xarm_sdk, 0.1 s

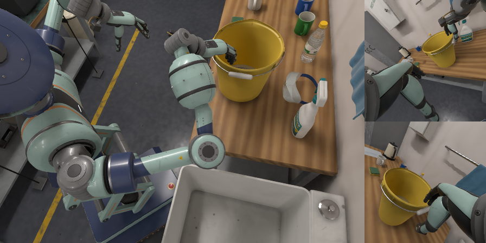R 611 -77 1134, 20 -2 -98, 97 -14 20, 60, tips 15 9 124, 21 84 126, 4 84 125, -12 85 122. L 391 155 1182, 0 0 -100, -100 0 0, 96, tips 15 12 123, 21 -106 124, 4 -106 125, -13 -107 122. Camera 246 -562 1787, 18 47 -87, 85 -51 -10
right.set_servo_cartesian([610.7, -76.7, 1134.4, 168.3, -0.4, 82.0])
right.set_gripper_position(530)
right.move_thumb(15.0, 9.4, 124.4)
right.move_index(20.9, 84.4, 125.5)
right.move_middle(4.1, 84.1, 125.3)
right.move_ring(-12.4, 84.8, 121.7)
left.set_servo_cartesian([391.0, 155.1, 1181.7, -180.0, 0.1, -89.9])
left.set_gripper_position(850)
left.move_thumb(15.0, 12.0, 123.1)
left.move_index(21.1, -105.7, 124.2)
left.move_middle(4.0, -106.2, 125.3)
left.move_ring(-12.6, -106.9, 121.5)

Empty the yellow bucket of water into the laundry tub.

right.set_servo_cartesian([635.3, -31.2, 1129.6, 166.5, -0.6, 81.5])
right.set_gripper_position(531)
right.move_thumb(15.1, 9.2, 124.4)
right.move_index(20.9, 84.6, 125.5)
right.move_middle(4.1, 83.4, 125.3)
right.move_ring(-12.5, 84.9, 121.7)
left.set_servo_cartesian([390.9, 155.0, 1181.9, -180.0, 0.1, -89.9])
